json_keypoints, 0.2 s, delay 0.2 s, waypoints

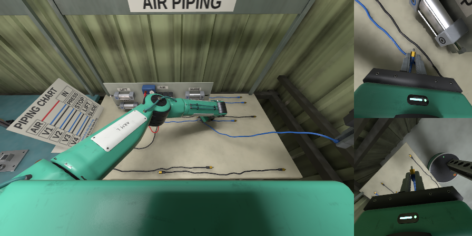R 294 -529 344, -9 -15 -98, -87 50 0, 13. L 627 -162 23, 36 34 -87, 68 -73 0, 16. Base. Head 0 53. Camera 128 -4 691, 60 0 -80, 0 -100 0
{"right": {"points": [304.6, -511.5, 462.3, 308.0, -537.5, 344.0, 279.7, -521.1, 344.2]}, "left": {"points": [584.3, -202.5, 127.3, 639.6, -174.6, 23.0, 615.2, -148.5, 23.1]}, "base": [0.0, 0.0, 0.000], "head": [0.002, 0.926]}

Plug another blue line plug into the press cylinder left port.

{"right": {"points": [304.7, -512.1, 462.1, 302.8, -534.1, 343.7, 285.4, -524.2, 343.8]}, "left": {"points": [582.8, -202.5, 132.4, 633.1, -169.6, 28.1, 619.6, -154.8, 28.2]}, "base": [0.3, -0.3, 0.000], "head": [0.016, 0.931]}
